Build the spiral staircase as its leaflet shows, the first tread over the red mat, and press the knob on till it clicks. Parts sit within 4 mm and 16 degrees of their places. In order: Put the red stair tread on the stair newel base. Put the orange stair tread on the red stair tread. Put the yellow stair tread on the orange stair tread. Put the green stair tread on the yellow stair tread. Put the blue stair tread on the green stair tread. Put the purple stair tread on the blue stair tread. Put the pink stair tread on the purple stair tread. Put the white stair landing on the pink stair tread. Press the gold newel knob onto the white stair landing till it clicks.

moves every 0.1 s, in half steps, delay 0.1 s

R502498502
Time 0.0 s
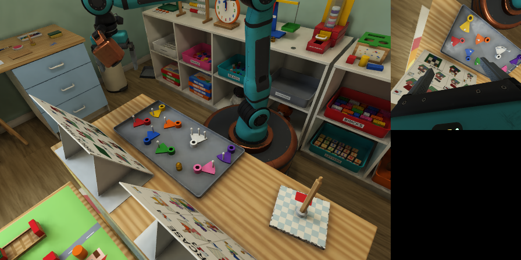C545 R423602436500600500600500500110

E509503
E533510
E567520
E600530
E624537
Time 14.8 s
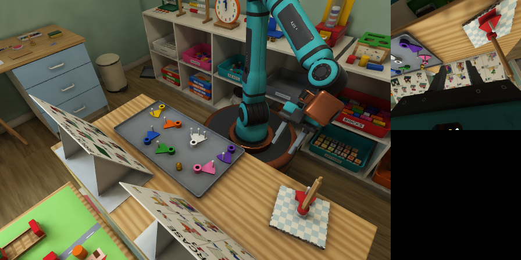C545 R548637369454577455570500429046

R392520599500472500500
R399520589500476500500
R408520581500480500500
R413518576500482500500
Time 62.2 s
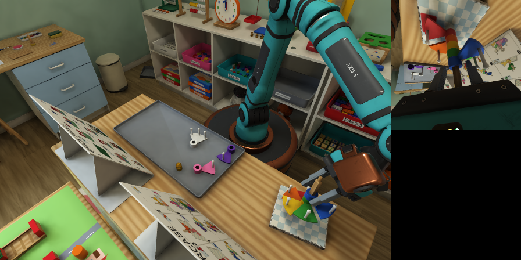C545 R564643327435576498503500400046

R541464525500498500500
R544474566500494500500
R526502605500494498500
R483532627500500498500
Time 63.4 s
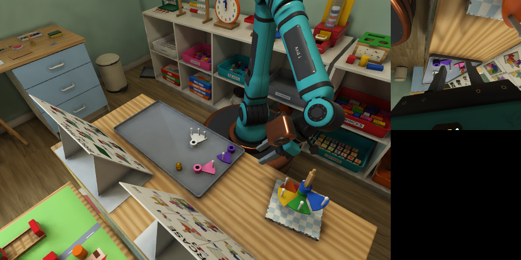C545 R538654375437577506490500400046

R443516616500496500500
R458518587
R469518561500496500500
R483514534
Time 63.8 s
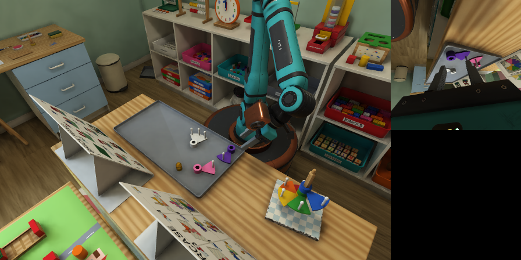C545 R530658391437578505492499400046

hold
hold
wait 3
R500498500500498500500
hold
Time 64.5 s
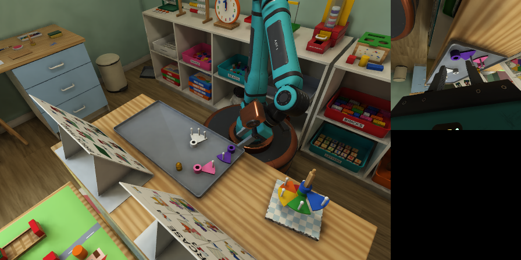C545 R529659393437578505492500400046

hold
R501496502
hold
hold
R501498502
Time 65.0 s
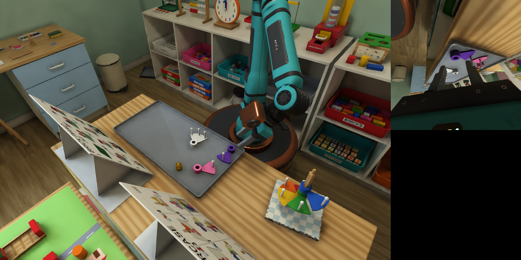C545 R529658393437578504493500400046

hold
R496504501500504500490
R488514502500508500500
R482526502500510500500
R475532503500508500500
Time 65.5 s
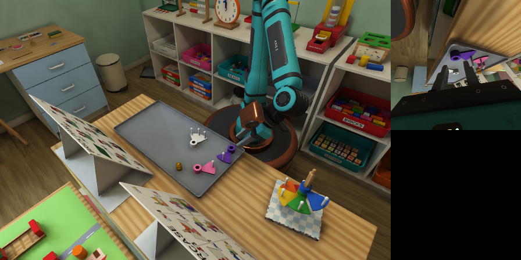C545 R527661393437578507489500401036

R472532504500508500500
R472530505
R472530505500504500500
R474530505
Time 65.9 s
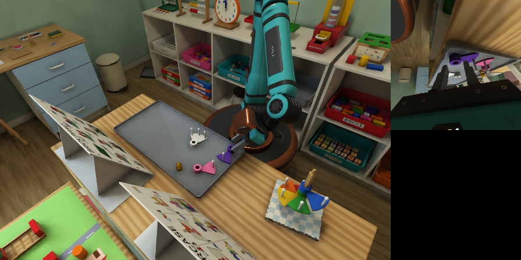C545 R523666393438578509486500401036

R477524503
hold
R495504502
hold
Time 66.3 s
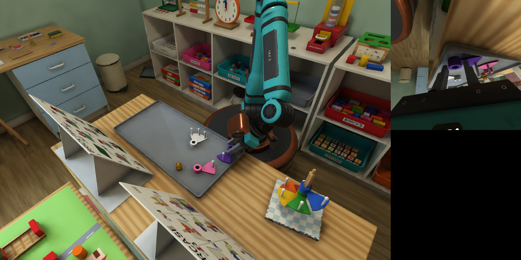C545 R520669394438578509486500401036

hold
R501498502500500500464
hold
hold
hold
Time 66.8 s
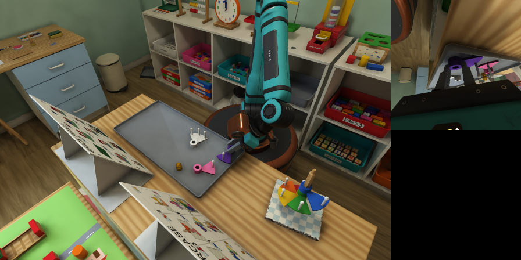C545 R520669394438578509486500401026

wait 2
R504470494500492500500
R510442487500480500500
R519422472498460501500
R529420458498442501500
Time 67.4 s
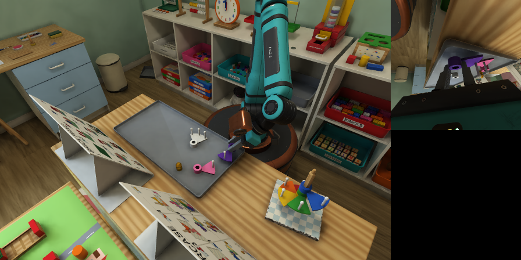C545 R521663391437578503495500400026

R537428446498428501500
R542434441500420500500
R546436438498418500500
R551432437498418500500
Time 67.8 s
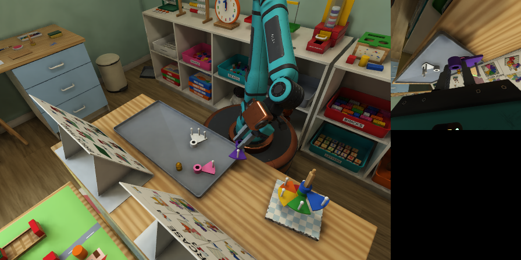C545 R528651382441578478537501407026

R554426435498420500500
R557420434498420498500
R558418433499420497500
R560416433498420499500
